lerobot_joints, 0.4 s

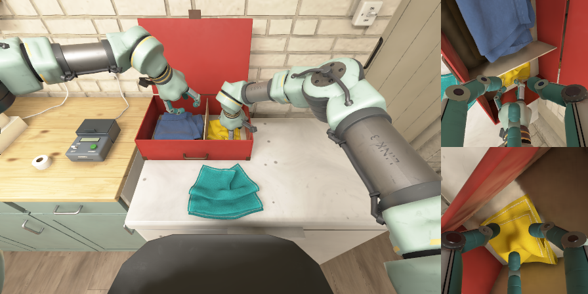R joints 96 2 -128 62 -107 60 118, 681 -49 65, 39 -7 -92, -33 92 -21, 45, tips 0 -30 147, 26 15 146, -26 15 146. L joints 103 33 -103 91 -113 68 58, 639 114 224, 42 -26 -87, 89 31 34, 40, tips 0 28 147, 24 -14 147, -24 -14 147. Torso joints 418. Base. Head 0 48. Camera 107 1 601, 66 0 -75, 0 -100 0
{"right_j1.pos": 95.9, "right_j2.pos": 2.4, "right_j3.pos": -128.3, "right_j4.pos": 62.3, "right_j5.pos": -106.9, "right_j6.pos": 60.2, "right_j7.pos": 117.8, "right_grip.pos": 31, "right_thumb_x.pos": 0.0, "right_thumb_y.pos": -30.5, "right_thumb_z.pos": 146.8, "right_index_x.pos": 26.0, "right_index_y.pos": 15.1, "right_index_z.pos": 146.4, "right_middle_x.pos": -26.4, "right_middle_y.pos": 14.9, "right_middle_z.pos": 146.3, "left_j1.pos": 102.6, "left_j2.pos": 32.6, "left_j3.pos": -102.6, "left_j4.pos": 91.1, "left_j5.pos": -112.7, "left_j6.pos": 68.0, "left_j7.pos": 58.1, "left_grip.pos": 28, "left_thumb_x.pos": 0.0, "left_thumb_y.pos": 28.0, "left_thumb_z.pos": 146.8, "left_index_x.pos": 24.3, "left_index_y.pos": -13.8, "left_index_z.pos": 146.8, "left_middle_x.pos": -24.0, "left_middle_y.pos": -14.2, "left_middle_z.pos": 146.8, "t1.pos": 418.2, "forward.pos": 0.0, "left.pos": 0.0, "turn_left.pos": 0.0, "pan.pos": 0.0, "tilt.pos": 48.0}

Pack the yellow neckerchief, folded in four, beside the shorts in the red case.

{"right_j1.pos": 100.3, "right_j2.pos": 3.2, "right_j3.pos": -127.2, "right_j4.pos": 65.4, "right_j5.pos": -105.1, "right_j6.pos": 62.5, "right_j7.pos": 112.5, "right_grip.pos": 31, "right_thumb_x.pos": 0.0, "right_thumb_y.pos": -30.3, "right_thumb_z.pos": 146.7, "right_index_x.pos": 26.0, "right_index_y.pos": 15.3, "right_index_z.pos": 146.3, "right_middle_x.pos": -26.6, "right_middle_y.pos": 15.0, "right_middle_z.pos": 146.2, "left_j1.pos": 102.6, "left_j2.pos": 32.6, "left_j3.pos": -102.6, "left_j4.pos": 91.2, "left_j5.pos": -112.7, "left_j6.pos": 68.0, "left_j7.pos": 58.1, "left_grip.pos": 28, "left_thumb_x.pos": 0.0, "left_thumb_y.pos": 27.4, "left_thumb_z.pos": 146.8, "left_index_x.pos": 24.8, "left_index_y.pos": -14.3, "left_index_z.pos": 146.9, "left_middle_x.pos": -24.1, "left_middle_y.pos": -14.3, "left_middle_z.pos": 146.8, "t1.pos": 418.2, "forward.pos": 0.1, "left.pos": -0.2, "turn_left.pos": 0.0, "pan.pos": 0.0, "tilt.pos": 48.0}
